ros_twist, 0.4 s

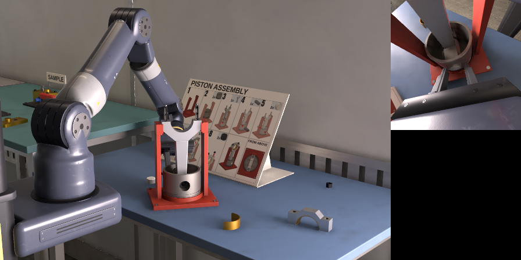R 460 18 60, -40 -57 -72, -82 57 0, 38. Base. Camera -734 -1214 624, 69 68 -25, 70 -72 0

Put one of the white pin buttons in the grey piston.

twist: {linear: {x: 0.020, y: 0.026, z: -0.002}, angular: {x: -0.01, y: 0.02, z: 0.00}}
gripper: {position: 0.038}
cmd_vel: {linear: {x: 0.000, y: 0.000}, angular: {z: 0.000}}
